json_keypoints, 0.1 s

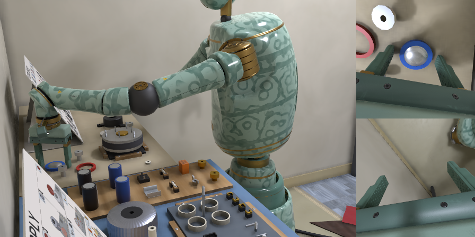R 34 -523 752, -2 -1 -100, 0 100 -1, 110. L 661 318 835, 0 0 -100, 99 -13 0, 76. Base. Camera 267 1376 1328, 1 -95 -32, -100 0 -3
{"right": {"points": [36.5, -521.9, 872.1, 34.6, -588.3, 752.9, 34.4, -458.3, 751.3]}, "left": {"points": [660.8, 317.7, 954.5, 709.0, 311.3, 834.8, 613.7, 324.2, 834.3]}, "base": [0.0, 0.0, 0.000]}

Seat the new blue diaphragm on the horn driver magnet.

{"right": {"points": [36.6, -521.8, 872.1, 34.6, -588.2, 752.9, 34.4, -458.2, 751.4]}, "left": {"points": [663.4, 316.6, 954.9, 699.7, 311.7, 834.8, 626.1, 321.7, 835.1]}, "base": [-0.2, 0.1, 0.000]}
